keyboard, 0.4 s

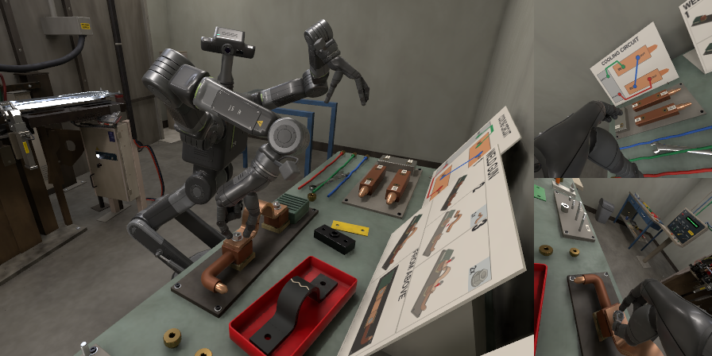R -58 357 532, 0 100 0, -99 0 -14, 11, tips 15 28 124, 15 63 125, 6 45 63, -10 43 56, -22 42 51. L 258 170 1019, 0 100 0, -96 0 28, 96, tips 15 12 123, 21 -106 124, 4 -106 125, -13 -107 122, -28 -104 102. Base. Camera 437, 0 40 92, 100 -1 0

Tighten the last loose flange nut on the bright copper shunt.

R> r1 q45 z2 thumb 0 1 0 middle 0 -1 4 ring 0 -3 7 little 1 -2 5
